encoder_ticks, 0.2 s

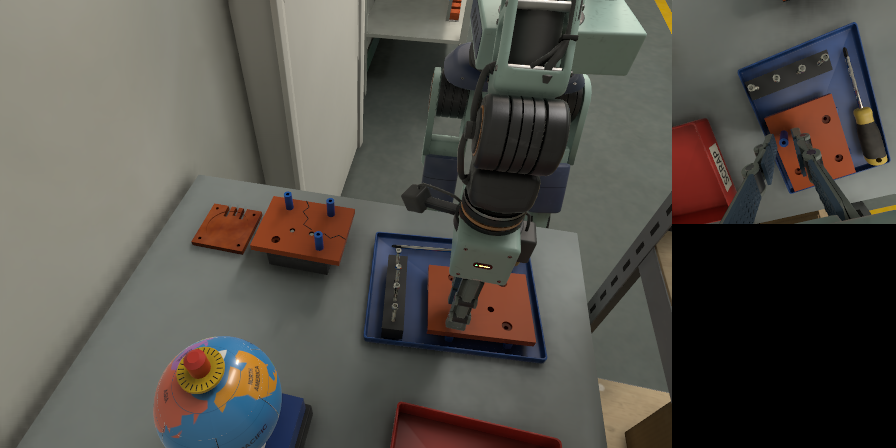R joints 23 50 13 88 -15 43 92, 574 -139 67, 1 -1 -100, -99 10 -1, 26. Torso joints 396. Base. Camera 902 -241 589, -65 -12 -75, -14 99 -3
2310,2617,2194,3047,1881,2540,3095,26,396,0,0,2048

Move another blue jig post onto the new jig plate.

2312,2600,2197,3050,1886,2554,3091,26,396,0,0,2048
